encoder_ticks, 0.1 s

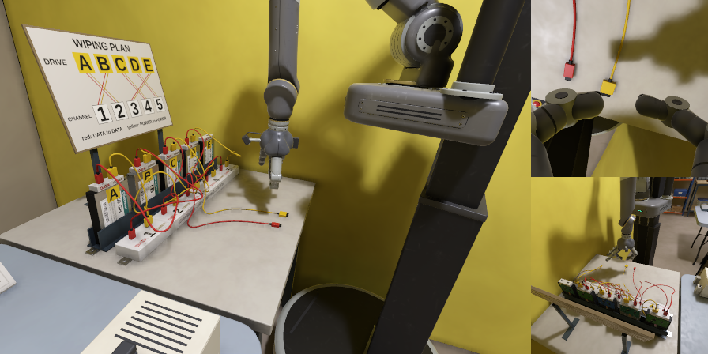R joints -27 45 -4 139 7 -6 71, 360 110 115, 4 -4 -100, 63 -77 6, 30, tips 0 -27 158, 30 124 157, 0 26 160, -30 125 157. Torso joints 863. Base. Camera -54 755 454, 52 -76 -39, -80 -59 8
1740,2556,2003,3632,2127,1981,2854,30,0,-27,158,30,124,157,0,26,160,-30,125,157,863,0,0,2048

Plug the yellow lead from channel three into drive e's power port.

1772,2635,2029,3635,2205,1894,2930,30,0,-28,157,30,125,157,0,26,160,-30,124,157,863,0,0,2048
